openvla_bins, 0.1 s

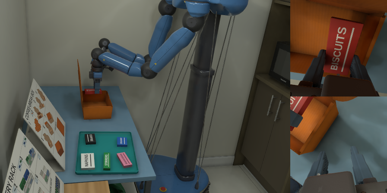R -323 -126 2007, -27 96 -2, -86 -23 46, 44. L -294 -40 1880, -9 91 40, -25 -41 88, 47. Base. Camera 1648, 9 -91 -40

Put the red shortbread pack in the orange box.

128 128 128 128 128 128 120 127 142 134 128 128 128 111 128 128 128
